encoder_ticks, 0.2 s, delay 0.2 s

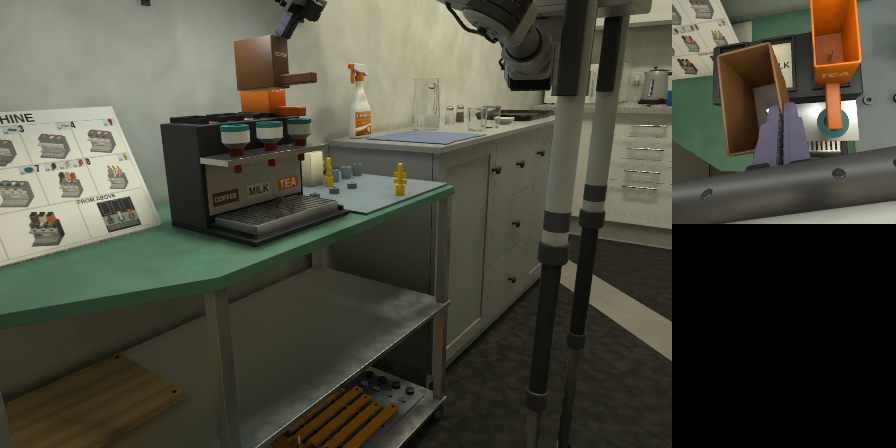R joints -104 102 63 103 83 78 -12, 644 380 1188, 57 16 -80, 16 -98 -8, 3. Torso joints 649. Base. Camera -147 1172 1103, 61 -74 -27, -78 -63 -3
864,3211,2769,3223,2997,2934,1907,3,649,0,0,2048

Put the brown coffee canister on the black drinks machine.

998,3191,2832,2979,3015,2915,2117,0,649,0,0,2048
